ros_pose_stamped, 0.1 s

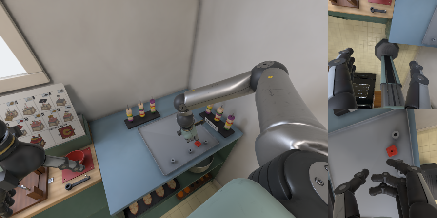R 458 -424 87, 12 -35 -93, -98 12 -17, 8, tips 0 -41 145, 23 18 146, 0 -15 123, -23 -20 110. L 389 132 365, 0 0 -100, 0 -100 0, 126, tips 0 76 145, 23 -74 147, 0 -74 147, -23 -74 147. Base. Head -32 42. Camera 126 -46 728, 63 -39 -67, -53 -85 0
right_pose: {position: {x: 0.4583, y: -0.4242, z: 0.0865}, orientation: {x: 0.639, y: -0.745, z: 0.176, w: 0.071}}
right_gripper: {position: 0.0084}
right_thumb: {thumb_x: 0.0000, thumb_y: -0.0412, thumb_z: 0.1447}
right_index: {index_x: 0.0230, index_y: 0.0182, index_z: 0.1463}
right_middle: {middle_x: 0.0000, middle_y: -0.0150, middle_z: 0.1231}
right_ring: {ring_x: -0.0230, ring_y: -0.0204, ring_z: 0.1100}
left_pose: {position: {x: 0.3890, y: 0.1323, z: 0.3648}, orientation: {x: -1.000, y: 0.000, z: 0.001, w: 0.000}}
left_gripper: {position: 0.1261}
left_thumb: {thumb_x: 0.0000, thumb_y: 0.0757, thumb_z: 0.1449}
left_index: {index_x: 0.0230, index_y: -0.0740, index_z: 0.1466}
left_middle: {middle_x: 0.0000, middle_y: -0.0740, middle_z: 0.1466}
left_ring: {ring_x: -0.0230, ring_y: -0.0740, ring_z: 0.1466}
base: {forward: 0.0000, left: 0.0000, turn_left: 0.000}
head: {pan: -0.554, tilt: 0.728}

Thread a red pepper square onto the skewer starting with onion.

right_pose: {position: {x: 0.4322, y: -0.4379, z: 0.0765}, orientation: {x: 0.616, y: -0.765, z: 0.173, w: 0.076}}
right_gripper: {position: 0.0080}
right_thumb: {thumb_x: 0.0000, thumb_y: -0.0413, thumb_z: 0.1446}
right_index: {index_x: 0.0230, index_y: 0.0183, index_z: 0.1463}
right_middle: {middle_x: 0.0000, middle_y: -0.0152, middle_z: 0.1229}
right_ring: {ring_x: -0.0230, ring_y: -0.0203, ring_z: 0.1103}
left_pose: {position: {x: 0.3891, y: 0.1324, z: 0.3649}, orientation: {x: -1.000, y: 0.000, z: 0.001, w: 0.000}}
